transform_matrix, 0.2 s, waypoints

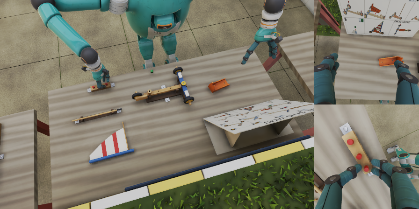R 376 -410 837, 0 1 -100, -91 41 1, 22, tips 0 -20 145, 12 19 147, -12 18 146. L 544 340 1006, 42 0 -91, 0 -100 0, 126, tips 0 75 145, 12 -74 147, -12 -74 147. Base. Camera 940 -260 1715, -38 10 -92, 26 96 0
right matrix: -0.414 -0.910 -0.003 0.376 -0.910 0.414 0.011 -0.410 -0.008 0.007 -1.000 0.837; gripper: 0.022; thumb: 0.000 -0.020 0.145; index: 0.012 0.019 0.147; middle: -0.012 0.018 0.146
left matrix: 0.907 -0.002 0.422 0.544 -0.001 -1.000 -0.004 0.340 0.422 0.003 -0.907 1.006; gripper: 0.126; thumb: 0.000 0.075 0.145; index: 0.012 -0.074 0.147; middle: -0.012 -0.074 0.147
base: 0.000 0.000 0.000

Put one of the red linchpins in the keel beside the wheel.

right matrix: -0.414 -0.910 -0.002 0.376 -0.910 0.414 0.011 -0.411 -0.009 0.006 -1.000 0.837; gripper: 0.010; thumb: 0.000 -0.011 0.146; index: 0.012 0.019 0.146; middle: -0.012 0.013 0.147
left matrix: 0.907 -0.002 0.422 0.544 -0.001 -1.000 -0.004 0.339 0.422 0.003 -0.907 1.006
